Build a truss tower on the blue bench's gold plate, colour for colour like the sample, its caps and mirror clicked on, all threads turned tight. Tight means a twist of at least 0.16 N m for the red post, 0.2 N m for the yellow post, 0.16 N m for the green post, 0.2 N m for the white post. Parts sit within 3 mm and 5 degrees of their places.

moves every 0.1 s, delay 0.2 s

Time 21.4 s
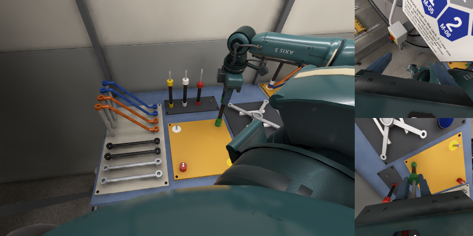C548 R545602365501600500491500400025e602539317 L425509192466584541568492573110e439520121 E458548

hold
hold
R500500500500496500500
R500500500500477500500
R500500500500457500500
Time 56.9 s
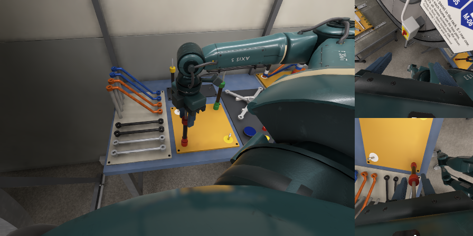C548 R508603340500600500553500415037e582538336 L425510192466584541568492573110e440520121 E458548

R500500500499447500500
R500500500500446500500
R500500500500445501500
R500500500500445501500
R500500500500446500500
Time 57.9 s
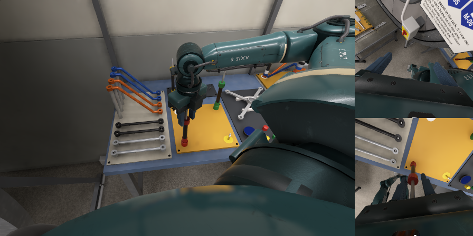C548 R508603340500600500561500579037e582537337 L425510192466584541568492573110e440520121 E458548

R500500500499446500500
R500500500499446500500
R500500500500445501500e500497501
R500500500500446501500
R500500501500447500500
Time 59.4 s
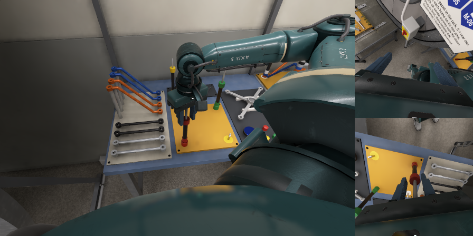C548 R508603341501600500421500439037e582537337 L425510192466584541568492573110e440520121 E458548

hold
R500500500500500500464
hold
hold
hold
hold
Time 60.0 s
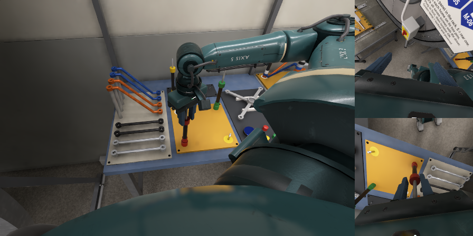C548 R507603340500600499421500438026e582537337 L425510192466584541568492573110e440520121 E458548

hold
R502500501500513500500
R502500501500535500500
R502500501500550500500
R502500501500556499500
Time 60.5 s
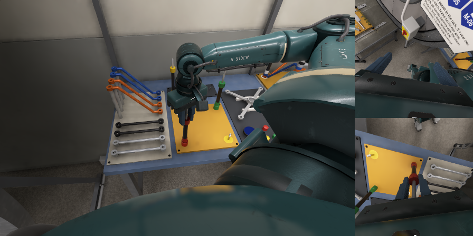C548 R508603340500600499409500457025e582537337 L425510192466584541568491573110e440520121 E458548

R502500501500557499500
R502500501500557499500e500498500
R502500501500557499500
R502500501500556499500
R502500501500557499500
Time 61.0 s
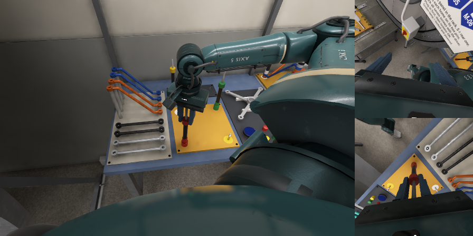C548 R507604340499600499417500556025e582537337 L425510192466584541568492573110e440521121 E458548

R503500501500558499500
R503500501500557499500
R503500501500557498500
R503500501499556498500e499497501 Le500500501
R503500501499557499500
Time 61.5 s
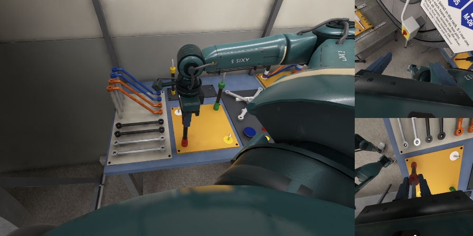C548 R507604340499600500506500600025e582538336 L425510192466584541568492573110e440521121 E458548

R503500501500557499500
R503500501500557499500
R502500501500556499500
R502500500499557499500
R502500500499557499500
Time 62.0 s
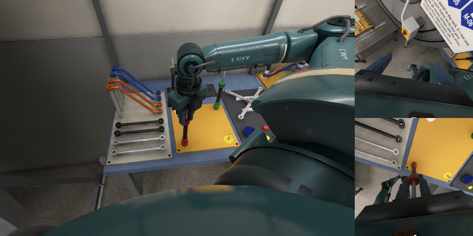C548 R507603340499600500589501545025e582537337 L425509192466584541568492573110e440520121 E458548

R502500500500557499500
R502500500500557499500e500498501
R502500501500556499500
R502500500500544499500
R502500500500522499500
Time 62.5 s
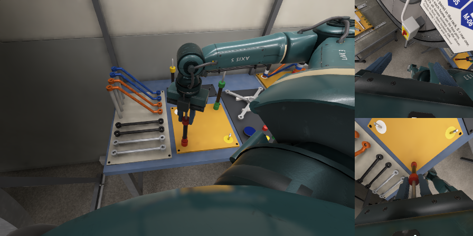C548 R507603340499600500584500446025e582537337 L425510192466584541568492573110e440520121 E458548

R502500501499507499500
hold
hold
R500500500500500500500
hold
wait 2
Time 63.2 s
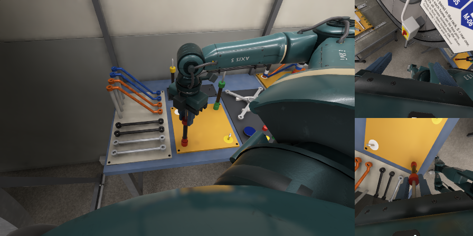C548 R507603340499600500572500431025e582537337 L425510192466584541568492573110e440520121 E458548

R500500500500500500511
hold
hold
hold
R501500500500492499500
R501500500500471499500
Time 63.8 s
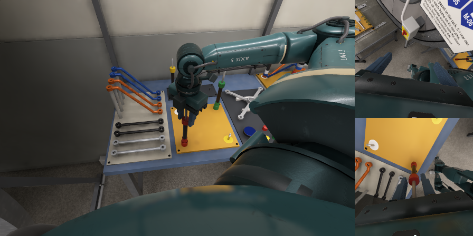C548 R507603340499600500572500431036e582537337 L425510192466584541568492573110e440520121 E458548

R501500501500452500500
R501500501500445500500
R501500500500445500500
R500500500500444500500
R500500500499444501500
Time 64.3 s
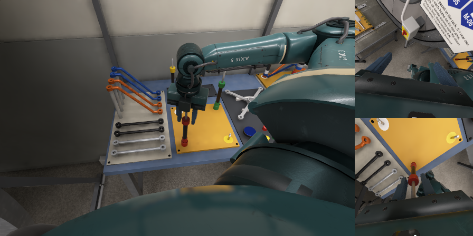C548 R508603341501600500600499494036e582538337 L425510192466584541568492573110e440520121 E458548

R500500500499444500500e500498501
R500500500500444500500
R499499500500445501500
R500500500500444501500
R500500500500445500500
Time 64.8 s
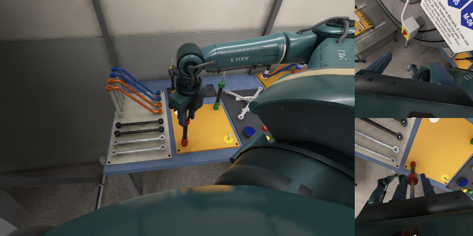C548 R508604341500600500556500583036e582538336 L425510192466584541568492573110e440520121 E458548

R500500500500445500500
R500500500500444500500e500497501
R500500500500444500500
R500500500499445500500
R500500500499445500500
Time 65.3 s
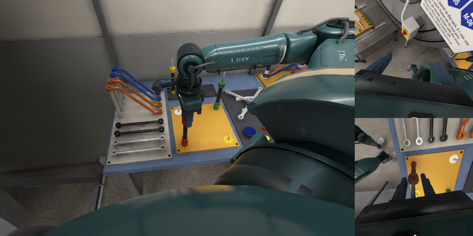C548 R508604341500600500457500590036e582537337 L425510192466584541568492573110e440521121 E458548

R500500500500445500500
R500500500500444500500
R500500500500444500500
R500500500499443501500e501497500
R500500500499444500500
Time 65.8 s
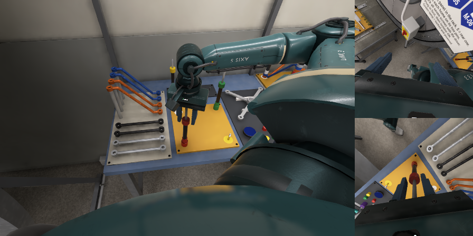C548 R508604341501600500400501509036e582538337 L425510192466584541568492573110e440521121 E458548

R500500500500453500500
R500500500500475500500
hold
R500500500500499500500
hold
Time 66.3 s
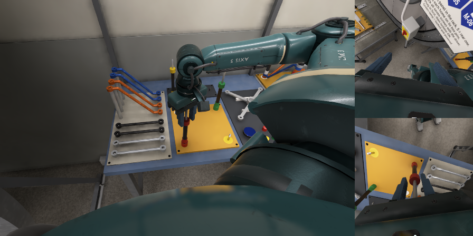C548 R508604340500600499421500438036e582538337 L425510192466584541568492573110e440521121 E458548

hold
R500500500500500500464
hold
hold
hold
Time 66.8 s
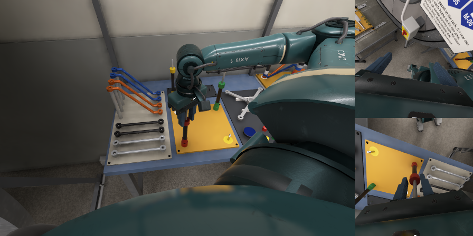C548 R507604340500600499422500438025e582538337 L425510192466584541568492573110e440521121 E458548

R502500501500509500500
R502500501500531500500
R502500501500549499500
R502500501500555499500
R502500501501557499500
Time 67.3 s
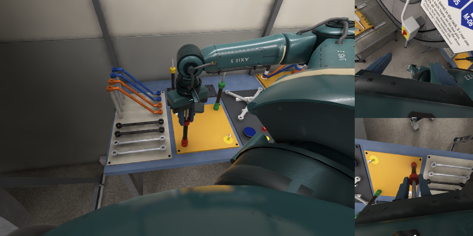C548 R507604340500600499404499472025e582538337 L425510192466584541568492573110e440521121 E458548

R502500501500557499500e500498501
R502500501500556499500
R502500501500557499500
R502500501500557499500
R502500501500557498500
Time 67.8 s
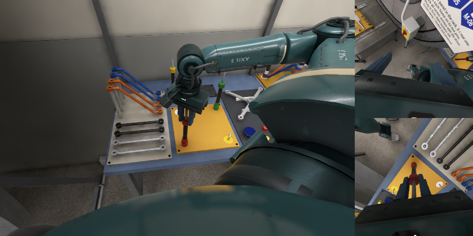C548 R507604340499600499428500569025e582538336 L425510192466584541568491573110e440521121 E458548

R503500501500557498500
R503500501500556499500
R503500501500557499500e500498501
R503500501499557499500
R502500501499557499500
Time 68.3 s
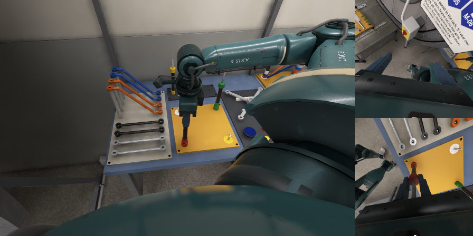C548 R507604340499600500522500597025e582538337 L425510192466584541568491573110e440521121 E458548

R502500501499557499500
R502500501500557499500
R502500501500556499500
R502500501500557499500
R502500500500557499500e500498501
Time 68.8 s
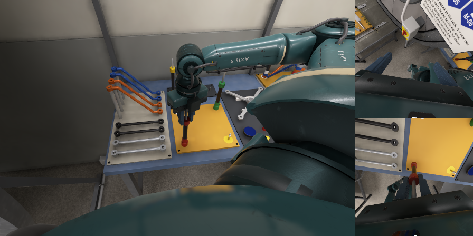C548 R507604340500600500596501529025e582538337 L425510192466584541568492573110e440521121 E458548

R502500500500557499500
R502500501499556499500
R502500501499548499500
R502500501500527499500
R502500501500509499500
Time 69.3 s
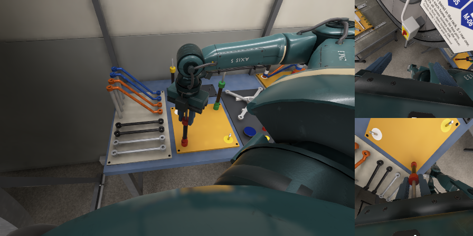C548 R507604340500600500577500436025e582538337 L425510192466584541568492573110e440521121 E458548

hold
hold
R500500500500500500500
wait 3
R500500500500500500512
hold
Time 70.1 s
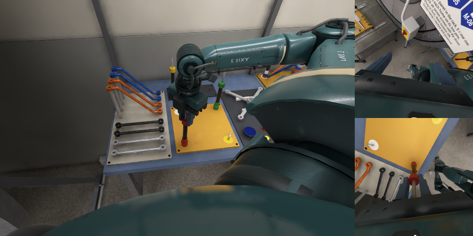C548 R507604340500600500572500431025e582538337 L425510192466584541568492573110e440521121 E458548

hold
R500500500
R501500500500495500500
R501500500500475499500
R501500500500455499500
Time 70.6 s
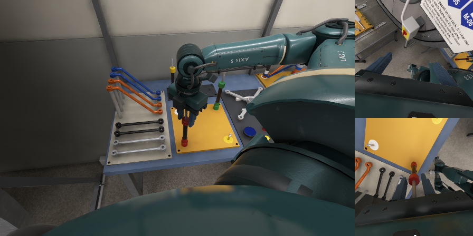C548 R507604340500600500574500433037e582538336 L425510192466584541568492573110e440521121 E458548

R501500501500446500500
R501500501500444501500
R500500500499445500500
R500500499500444500500
R499500500500444500500
